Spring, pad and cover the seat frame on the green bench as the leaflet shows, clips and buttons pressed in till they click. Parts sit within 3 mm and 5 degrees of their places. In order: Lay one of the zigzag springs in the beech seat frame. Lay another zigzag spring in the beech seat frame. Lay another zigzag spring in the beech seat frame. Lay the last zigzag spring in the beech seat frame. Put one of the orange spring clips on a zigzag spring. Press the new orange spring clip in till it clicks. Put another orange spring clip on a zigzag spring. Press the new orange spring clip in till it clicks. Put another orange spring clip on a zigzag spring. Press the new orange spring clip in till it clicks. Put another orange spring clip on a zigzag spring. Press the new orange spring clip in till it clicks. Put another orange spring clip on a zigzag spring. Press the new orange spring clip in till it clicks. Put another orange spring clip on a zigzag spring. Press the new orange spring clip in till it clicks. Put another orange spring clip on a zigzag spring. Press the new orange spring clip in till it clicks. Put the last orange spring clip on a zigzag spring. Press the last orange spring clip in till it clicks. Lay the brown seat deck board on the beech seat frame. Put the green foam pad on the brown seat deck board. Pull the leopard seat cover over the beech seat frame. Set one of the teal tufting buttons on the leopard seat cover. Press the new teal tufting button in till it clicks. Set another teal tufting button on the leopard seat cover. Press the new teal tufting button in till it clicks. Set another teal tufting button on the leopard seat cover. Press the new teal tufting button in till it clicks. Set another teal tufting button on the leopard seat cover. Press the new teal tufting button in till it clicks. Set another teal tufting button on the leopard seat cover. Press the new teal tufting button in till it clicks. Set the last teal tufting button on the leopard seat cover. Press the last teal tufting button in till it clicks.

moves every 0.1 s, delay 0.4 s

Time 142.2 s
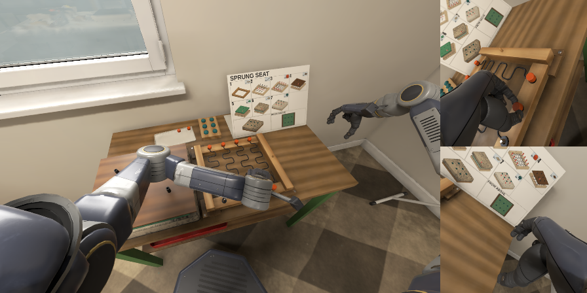C549 R620608365500600500477500597072t515503625i523590626m506591626r490540566l479539560e621573265 L538640316500600500460500409005t515468624i515439625m507456573r490460564l479461558e454597319 E511550

Lt500491497i501509497m500500497r500499497l500500498
Lt501490497i502510497m500500497l500500498
Lm500500497l500499498
Lt500490497i502511497m500500497r500499499
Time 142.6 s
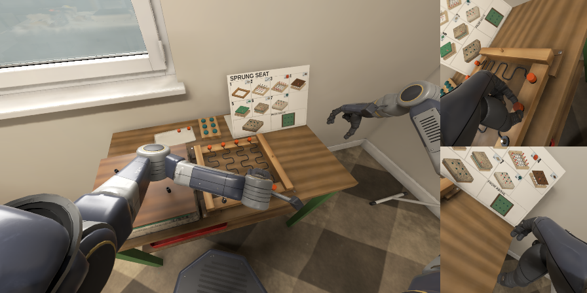C549 R620608365500600500477500597072t515503625i523590626m506591626r490540566l479539560e621573265 L538640316500600500460500408005t515468624i515439625m507456569r490460560l479460555e454596319 E511550

Lt500495499i501505499m500500499
L499500500t499500500i499500500m500500502r500500501l500501501
Lt500501500i499498500m500500502r500501501
L499500499t500502500i499497500
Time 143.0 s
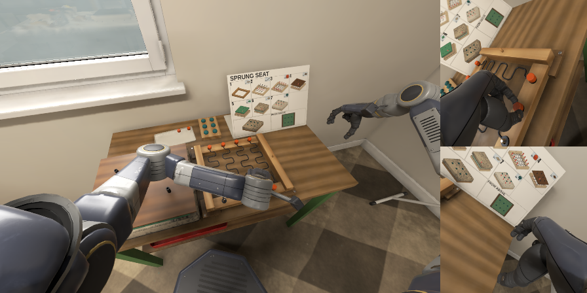C549 R620608365500600500477500597072t515503625i523590626m506591626r490540566l479539560e621573265 L538640316500600500460500409005t516467624i516439625m507456565r490459557l479460552e454596319 E511550

L499498499t500503500i500496500
L499493499
L494487504t500503500m500500502r500500502l501500502
L486482512500501500500i500499500l501501502
